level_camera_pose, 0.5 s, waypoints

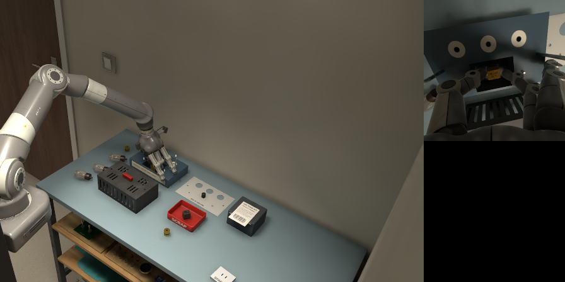R -143 1217 1493, 19 98 4, 66 -10 -74, 32, tips 0 -29 174, 30 108 170, 0 27 178, -30 101 174. Base. Camera 1272, 5 58 81, 100 -9 0
R464804623519598504566490426032t500500500i500500500m500500500r500500500 B500500500

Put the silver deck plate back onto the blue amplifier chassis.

R464785623519598504566490426036t500498502i500509494m500502500r500515490
